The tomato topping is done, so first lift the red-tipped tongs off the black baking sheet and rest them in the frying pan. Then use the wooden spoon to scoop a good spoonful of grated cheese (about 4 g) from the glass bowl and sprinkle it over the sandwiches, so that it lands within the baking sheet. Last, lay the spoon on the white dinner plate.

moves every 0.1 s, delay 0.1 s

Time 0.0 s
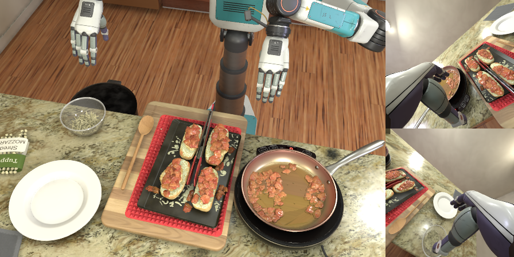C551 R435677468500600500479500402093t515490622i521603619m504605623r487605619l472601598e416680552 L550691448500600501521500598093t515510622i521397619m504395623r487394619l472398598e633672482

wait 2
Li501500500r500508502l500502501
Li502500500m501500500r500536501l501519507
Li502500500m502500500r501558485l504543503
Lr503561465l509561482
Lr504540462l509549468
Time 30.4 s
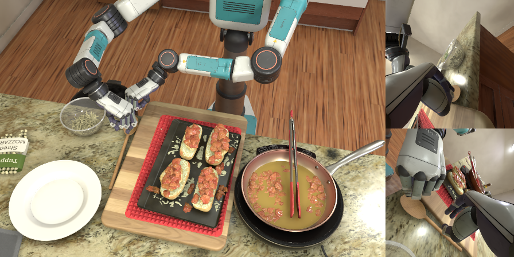C551 R445743450496597474599500485022t515529621i524566623m506566623r491532579l482533570e429707541 L450756476485590460588531537000t522455580i518450619m506463587r491469578l480468571e560712489

L500506500
R500499501 L500504501e501507504
L500504500e502510505
L501503499e502509505
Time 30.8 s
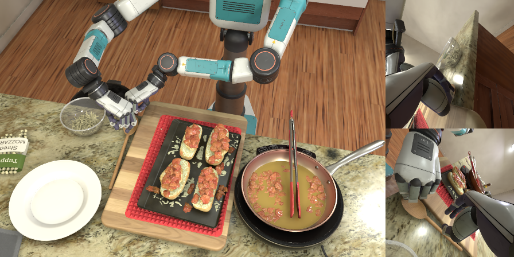C551 R445743450496596474599500485022t515529621i524566623m506566623r491532579l482533570e429707541 L450759476485590460588531537000t522455580i518450619m506463587r491469578l480468571e560715491

Li500501500e502506503
L501501500
hold
hold
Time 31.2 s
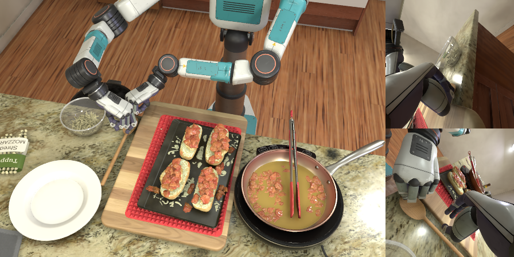C551 R445743450496596474599500485022t515529621i524566623m506566623r491532579l482533570e429707541 L450759476485590460588531537000t522455580i518450619m506463587r491469578l480468571e561717492

hold
R498510500506503499500m500499500 L500500501
R496521499511506498500i500499500m501500500
R496524497511506498500t501506499i500497500m500497499r500499498l500500499
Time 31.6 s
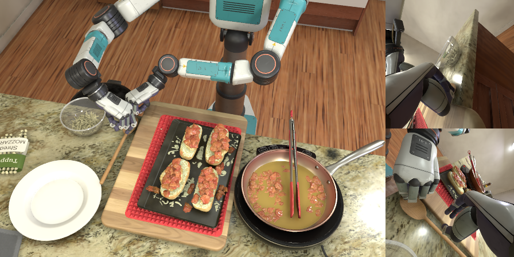C551 R444746450497598480598500482022t515529621i524566623m506566623r491532579l482533570e431707538 L450759476485590460588531537000t522455580i518450619m506463587r491469578l480468571e561717492

R497522498510505498500t500500501i500499500m500499500r500500499l500500501 L500500500i500501500
R498517500506503499500t501500500l500500501
R499512500t501509498i499495499m500495499r500499498l501500499
R500511501t500501500i500499500m500500501r500500499l501500501
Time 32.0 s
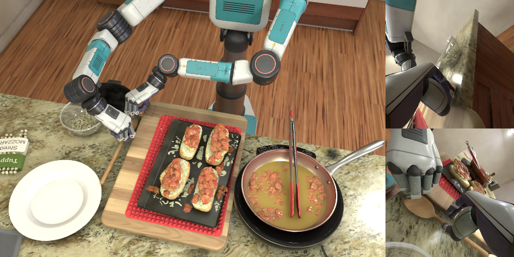C551 R443755449498600492597500476019t515531622i524565623m506564623r491532578l482532570e434708534 L450759476485590460588531537000t522455580i518450619m506463587r491469578l480468571e561717492

R500509500t500504499i500498500m500498500l501500500
R500505500t499496502i501502501m500502501r500500501l500500501
hold
Ri500501500
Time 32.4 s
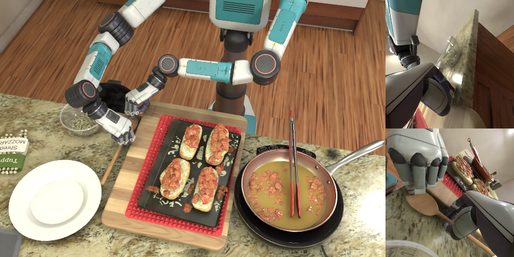C551 R443758449498600492597500476015t515533622i524563623m506563623r491531578l482532570e435709534 L450759476485590460588531537000t522455580i518450619m506463587r491469578l480468571e561717492

R499500500t500499500
hold
Li500501500
hold
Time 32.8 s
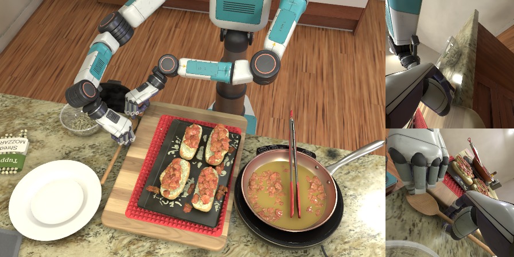C551 R443758449498600492597500476017t515532622i524564623m506563623r491531579l482532570e434709534 L450759476485590460588531537000t522455580i518450619m506463587r491469578l480468571e561717492

hold
R501499500t500504500i500498500m500496500
R502499500t500505500i500496500m500495500
Rt500505500m500495500
Rt500504500i500496499m500495500
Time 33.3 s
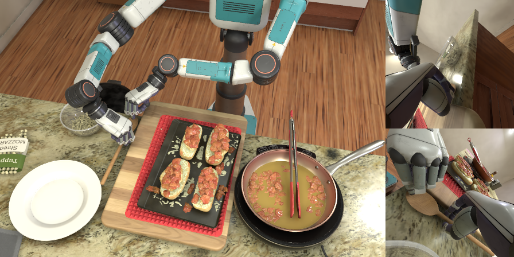C551 R443758449498600492597500476011t515535622i524561623m506560623r491531579l482532570e434709534 L450759476485590460588531537000t522455580i518450619m506463587r491469578l480468571e561717492

Rt500500499i500496499m500499500
Rt500500499
Rt500503499i500504501m500497499r500500499
Rt501513496i499501500m499493497r500500497l501500499
Rt503522491i498494498m499488494r500499496l501499496
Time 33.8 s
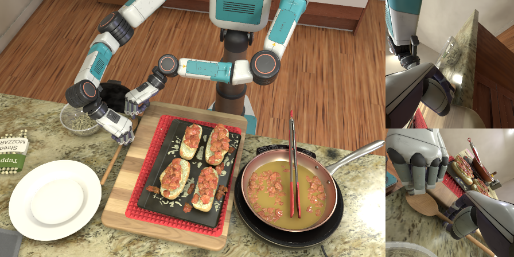C551 R443758449498600492597500476009t515535622i524560622m507558623r491531578l482532570e434709534 L450759476485590460588531537000t522455580i518450619m506463587r491469578l480468571e561717492

Rt504527487i498489497m499484492r500499496l502499496
Rr500499496l502499496
Rt503525488r500499496l502500496
R502500498r500499496l501500496
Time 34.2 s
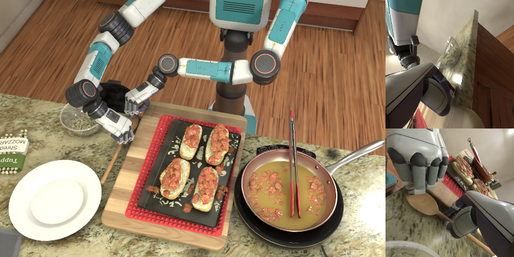C551 R443758450498600492597500476005t516538621i523558622m509558623r491530574l483531565e434709534 L450759476485590460588531537000t522455580i518451619m506463587r491469578l480468571e561717492

R503500498r500499496l501499496
Rr500499496l501499496
R500499499m496484492r500499496
Rr500499496l500500498
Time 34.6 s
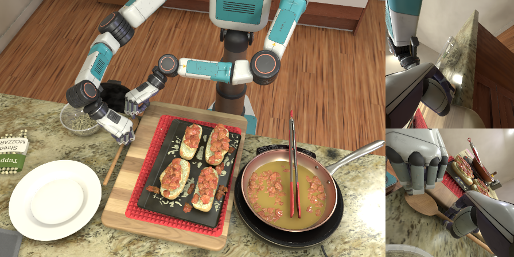C551 R444758449498600492597500476005t516538622i523558622m510558623r492529570l484530560e435709533 L450759476485590460588531537000t522455580i518451619m506463587r491469578l480468571e561717492

Rm495483492r500499496
R500500501 L501497502
Rm495483491r500500497l500501499 L503487504i500499500
L507476506
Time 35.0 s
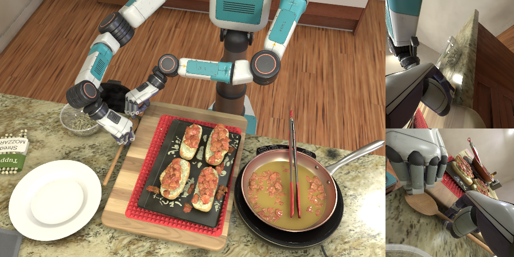C551 R444759449498600492597500476005t516538622i523558622m510558623r492528567l483530558e435710533 L450758476485590460588531537000t522455580i518451619m506463587r491469578l480468571e561716491

L516468506
R500496500m499484491r500501497 L524464504e519486484
R499486500 L532464502i500501500e527484481
R498476501 L539465500e532485482
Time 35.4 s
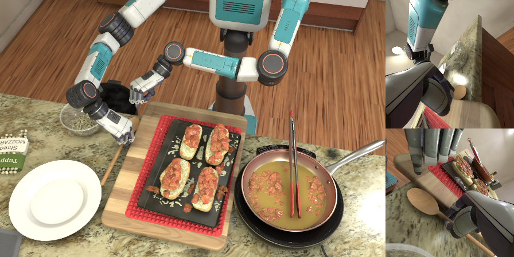C551 R444757449498600492597500476005t515538621i523558622m506558623r492528565l483531557e434709533 L458744478485590460588531537000t522455580i518450619m506463587r491469578l480468571e570711485

R498472501 L542467497501500499500e536485484
R497471501500501501500 L544470494503500499500e538484486
R493468503498503502500 L546474490504500498500e542484487
R490467505496506504500 L547477487505501498500e545483490
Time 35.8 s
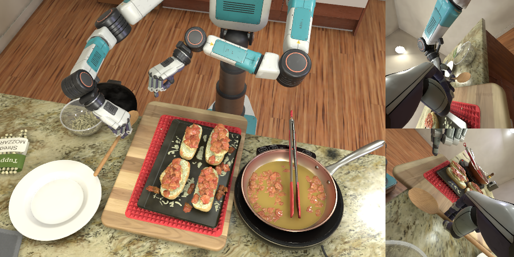C551 R442745449497600492597501475005t516538621i523559622m506557623r492529564l483531557e431704535 L477730476485591462588529537000t522455580i518450619m506463587r491469578l480468571e587704478

R487469508494509507500 L547480486506501497500
R484473508493511509500 L547481483506500497500
R482477507492513509500 L547482482507500497500
R482479507492513509500e484489527 L547482482507501497500
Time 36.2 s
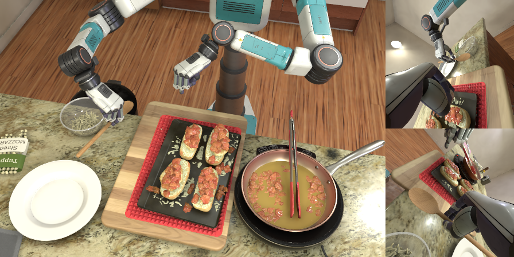C551 R435732452484597484591509460005t516538621i523559622m506557623r492529564l483531557e424700545 L499722470489595470589523539000t522455580i518450619m506463587r491469578l480468571e609697477

R483479508492513510500 L547482483506501497500
R484479508492513510500t502524489m499484492 L547482484506501497500
R484481508492512510500 L547483483507501497500e542479512
R483483507492512510500 L547482483507500497500
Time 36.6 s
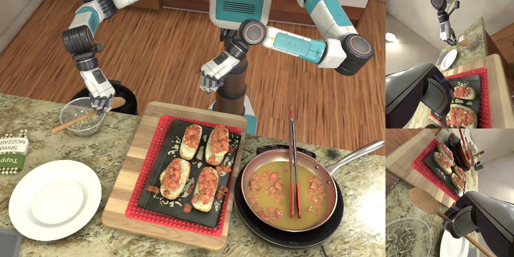C551 R427723455465591477579516441005t516538622i523558622m510557623r492529564l483531557e418695556 L520714462492598480591515539000t522455580i518450619m506463587r491469578l480468571e629689481

R483485507492513510500 L547482483506500497500
R484487507492513510500 L547483483506501497500
R483488506492512510500m495483491 L547483483507501497500
R483490506492512510500 L546483484506501497500
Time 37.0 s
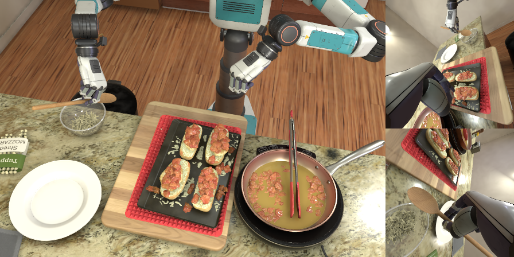C551 R418716458447581475563518425005t516538622i523558622m510557623r492529564l483531557e415692564 L541706455496599490592508539000t522455580i518450619m506463587r491469578l480468571e643682489

R483492507492513510500 L544484484506500497500
R483493507491513510500 L539485486506500498500
R483494507492513510500 L529489490504501498500
R483495506492512510500 L519493494
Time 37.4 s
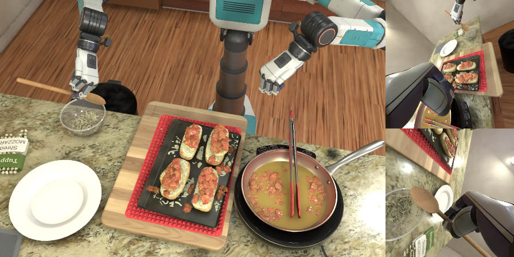C551 R410712460430568477544516412005t516538622i523559622m507557623r492529564l483531557e414690569 L560699449499600498592501539000t522455580i518450619m506463587r491469578l480468571e651679494

R482496506492512510500 L509496497501500499500
R482496506492513510500
R483495506492513510500
R483496506492513510500
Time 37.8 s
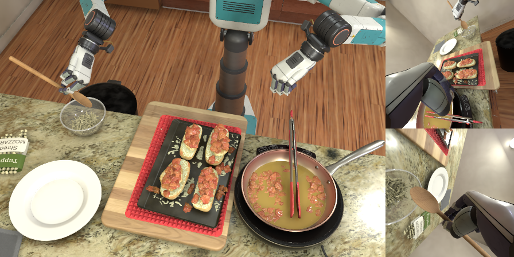C551 R401710463417554485524509403005t516538622i523559622m507557623r492529564l483531557e414691572 L563698447500600500592500538000t522455580i518450619m506463587r491469578l480468571e651679495

R482499505492513510500t500523489m498484491
R485504505493511509500
R491511503496507505500
R497515501499502502500
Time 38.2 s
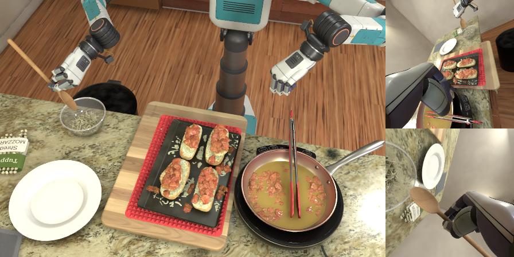C551 R394710466409542495506500400005t516538622i523559622m506557623r492529564l483531557e415695571 L563698447500600500592500539000t522455580i518450619m506463587r491469578l480468571e651679494

R500509501500500501500
R500502501
hold
hold
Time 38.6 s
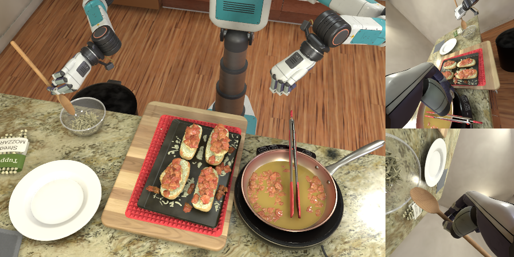C551 R394714466409541495505500400005t516538622i523559622m506557623r492529564l483531557e415696571 L563698447500600500592500539000t522455580i518450619m506463587r491469578l480468571e651679494

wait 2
R500499501
R499499502
hold
Rt500523490m499485492
hold
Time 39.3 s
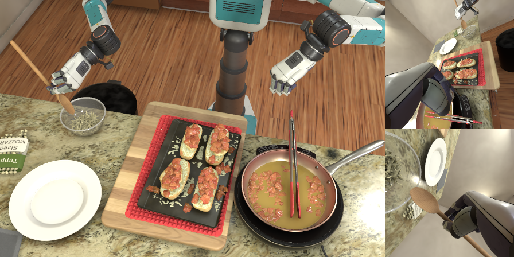C551 R393713466409541495505500400005t516538622i523559622m506557623r492529564l483531557e415695572 L563698447500600500592500539000t522455580i518450619m506463587r491469578l480468571e651679494

hold
R500510502504498502500t500523489m504487493
R500521502508495503500
R499526502506496503500
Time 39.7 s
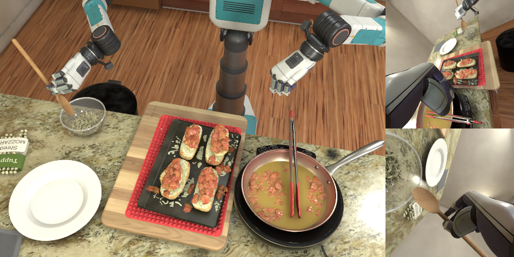C551 R393717466408539495508505400005t515537622i523559622m504556623r492529564l483531557e415696573 L563698447500600500592500539000t522455580i518450619m506463587r491469578l480468571e651679494

R497526502503498503500
R497525500t499523489m498485492 L500500500
R500524499 L500500499
R504520499500500497500
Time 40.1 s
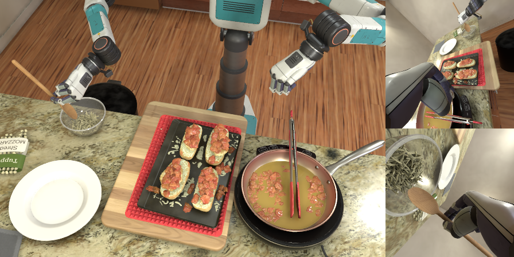C551 R392728467407536494510509401005t515537622i523558622m510557623r492529564l483531557e416700573 L563698447500600500592500539000t522455580i518450619m506463587r491469578l480468571e651679494

R507514500500500493500m495483492 L501499501
R511508501500500491500
R515505502500500491500t501523489m495483491
R517503502500500493500
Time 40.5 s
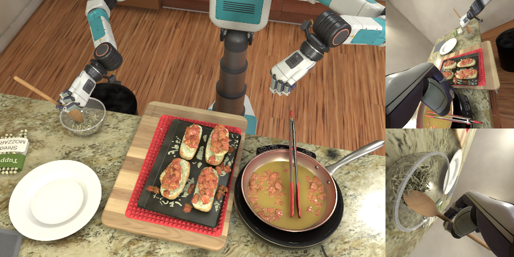C551 R396734467411546494511508401005t513538622i523557622m508558623r492529564l483531557e417701573 L563698447500600500592500539000t522455580i518450619m506463587r491469578l480468571e651679494

R517500502500500495500t504523490
R517498502501500494500
R514495501501500492500
R507494500500500488500
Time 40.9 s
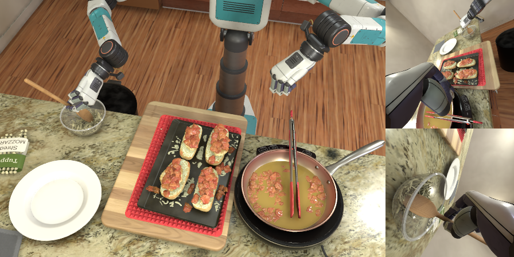C551 R404735467416554494512508401005t513537622i523557622m509557623r492529564l483531557e417701572 L563698447500600500592500539000t522455580i518450619m506463587r491469578l480468571e651679494

R499495501501500483500
R494499500501500482500
R491502500501500482500t504524489i500494498m496482491
R489505500501500482500
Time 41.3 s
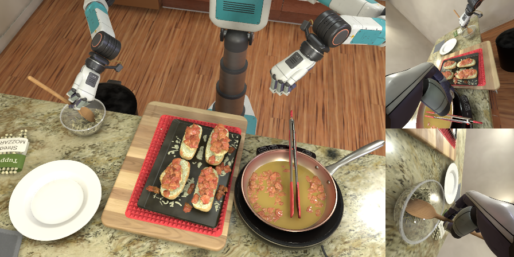C551 R403735467432573495514506401005t513537622i523556621m509557623r492529564l483531557e415696574 L563698447500600500592500539000t522455580i518450619m506463587r491469578l480468571e651679494

R489507500500500482500
R489508500500501482500t506524489i499496499m500485492
R490508501501501482500 L500499501
R491508499501500482500m503486493
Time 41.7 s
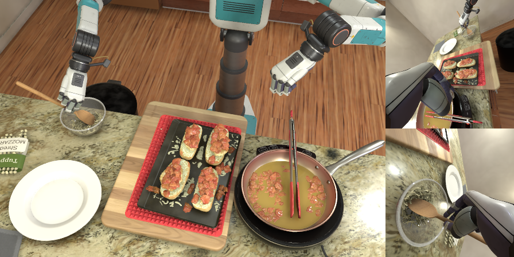C551 R399738467455589496515503401004t513537622i524557622m501556623r492529564l483531557e415695574 L563698448500600500592500539000t522455580i518450619m506463587r491469578l480468571e651679495

R489507499500500482500i499493498m505488494e500500496
R488504500500500482500t504523489m504487493e500500493
R487500501501500482500m499484491 Le502497501
R487499500501500482500
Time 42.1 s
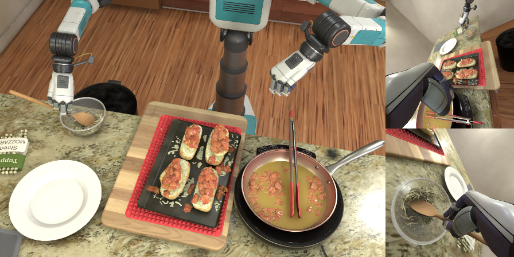C551 R395741467481598497515500401004t516538622i524556622m507557623r492529564l483531557e415696570 L563698447500600500592500538000t522455580i518450619m506463587r491469578l480468571e651678494

R487498499501500482500i498495498m497483490
R487497499501500483500 L501499501
R488495499500500484500
R490494500500501487500
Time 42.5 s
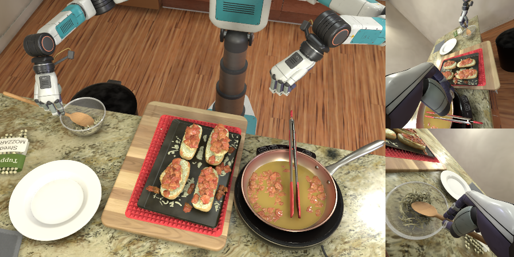C551 R390741467509600499515497401003t517538622i523555621m508556622r492529564l483531557e418699561 L563698447500600500592500538000t522455580i518450619m506463587r491469578l480468571e651678494

R492494500501501491500t499523489m497485492 L500500500
R496496500501500496500
hold
R500499501
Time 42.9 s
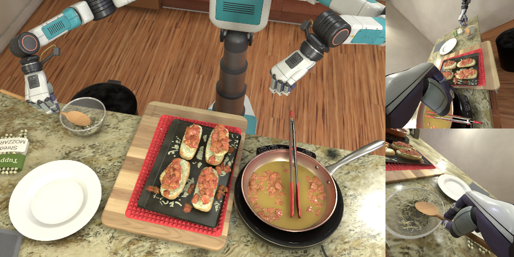C551 R388739466520598499515496401003t518538622i523555621m509555622r492529564l483531557e419698556 L563698447500600500592500539000t522455580i518450619m506463587r491469578l480468571e651678494

hold
Rt497523489m496485492
hold
hold
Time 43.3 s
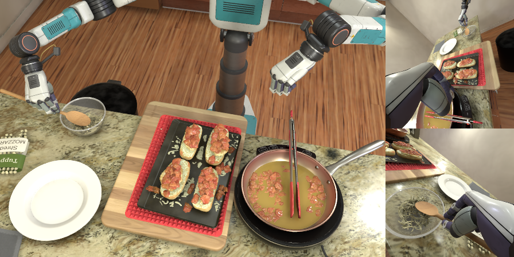C551 R388739466520598500514497401002t517538622i523555621m506555622r492529564l483531557e419698556 L563698447500600500592500539000t522455580i518450619m506463587r491469578l480468571e651678494

Rt498523489i500495498m501484493
hold
Rt496520490i499494498
Rt497519491i498493498m503482491
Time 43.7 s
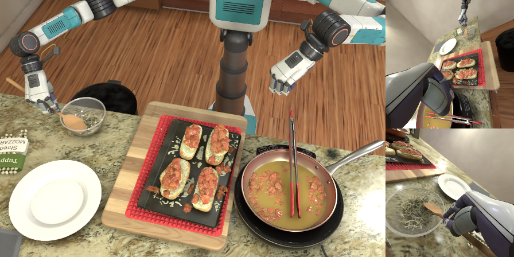C551 R388738467520598499514496401000t518543620i524554621m502556624r492529564l483531557e419698556 L563698448500600500592500538000t522455580i518450619m506463587r491469578l480468571e651678494

Rt495514494i498494498m503483491l501500500
Rt500515493i499496499m503487494
hold
hold
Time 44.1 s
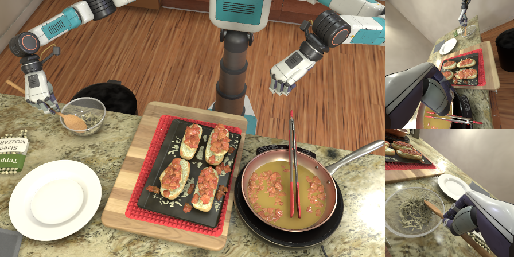C551 R388739467520598499514497401000t519543621i523553621m506556624r492529564l483531556e419698556 L563698447500600500592500538000t522455580i518450619m506463587r491469578l480468571e651678494

R502498502496498497500
R502497504492495494500
R501497506491494493500
R502497505491495493500
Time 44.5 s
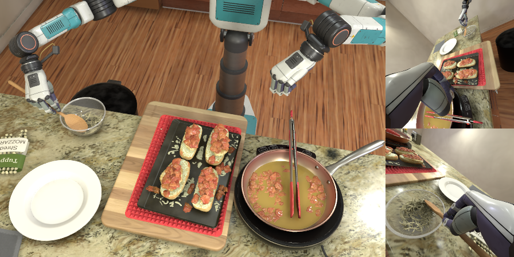C551 R389738468526596493519488402000t520543621i523554621m506556624r492529564l483531556e419699557 L563698447500600500592500539000t522455580i518450619m506463587r491469578l480468571e651678494

R503496505491495493500
R504497505492494493500
R504498504491495494500
R505499504490495494500
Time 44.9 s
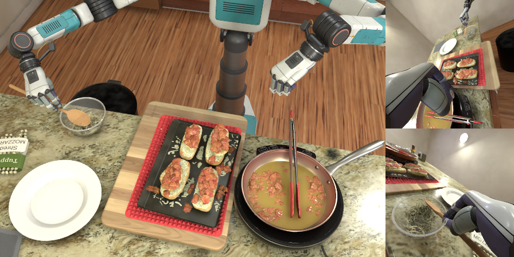C551 R390736469537591483524473407000t520543621i523554621m506556624r492529564l483531556e420701557 L563698447500600500592500539000t522455580i518450619m506463587r491469578l480468571e651678495

R506500506490496494500
R507501504490496494500
R507502504490496494500
R507501504490497494500 L500500500
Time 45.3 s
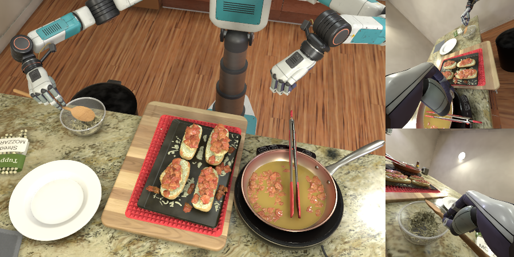C551 R394737470546584472527456414000t520543621i523554621m506556624r492529564l483531556e421705557 L563698447500600500592500539000t522455580i518450619m506463587r491469578l480468571e651678494

R506501505491497495500
R506502504492497496500
R504501501495498497500
hold
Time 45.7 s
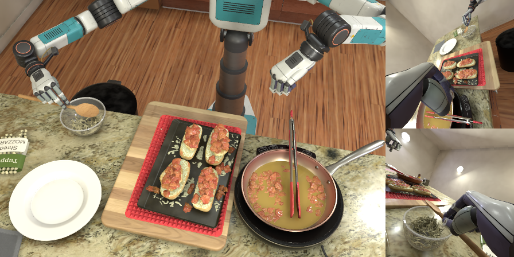C551 R396737472553576463527443422000t520543621i523554621m506556624r492529564l483531556e422708557 L563698447500600500592500538000t522455580i518450619m506463587r491469578l480468571e651678494

hold
hold
R507500499498499501500
R513502498495498502500
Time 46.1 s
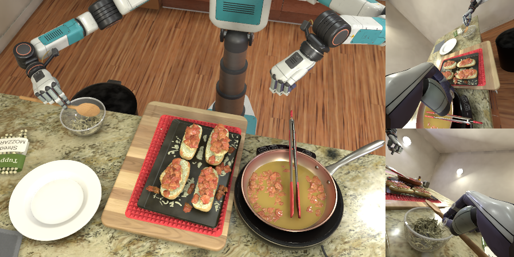C551 R397737471554575463527442423000t520543621i523554621m506556624r492529564l483531556e423709558 L563698447500600500592500538000t522455580i518450619m506463587r491469578l480468571e651678494

R515503498494498502500e503508513
R514503498495499502500e502508512
R511505499496499502500
R508507499496499501500 L500500500
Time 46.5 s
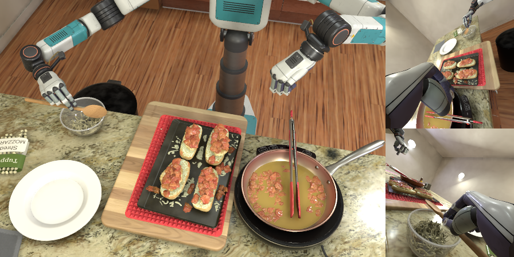C551 R403739470552574458531438428000t520543621i523554621m506556624r492529564l483531556e424713563 L563698447500600500592500539000t522455580i518450619m506463587r491469578l480468571e652678495

R505507499497500500500
R504507500498500500500
hold
hold
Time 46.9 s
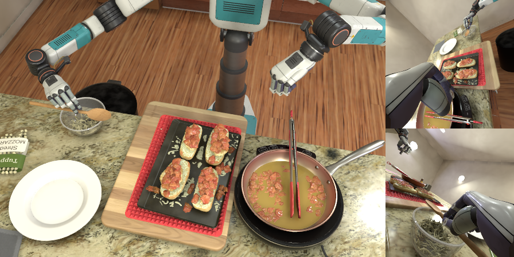C551 R405742470552573455532435431000t520543621i523554621m506556624r492529564l483531556e425716563 L563698447500600500592500539000t522455580i518450619m506463587r491469578l480468571e651678495

hold
R500500500t497513493i499498499m500489494r499500500l500500502
Rt496503498i500504501m500498497r500500503l500500506
Rt495490501i501510502m500508499r499501509l500501511
Rt495486501i501511502m500510499r500501507l500501509
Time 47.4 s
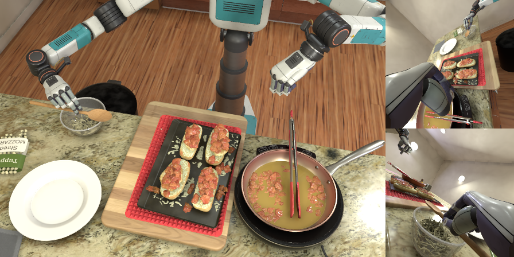C551 R405742470552573455532435431000t520543621i523556621m506557624r492529567l483531559e425716563 L563698447500600500592500539000t522455580i518450619m506463587r491469578l480468571e651678495

Rt495485501i501510501m500509499
Rt498491501i500504501r500501503
Rt500497500m500501500r500501503l500501502
Rl500501502
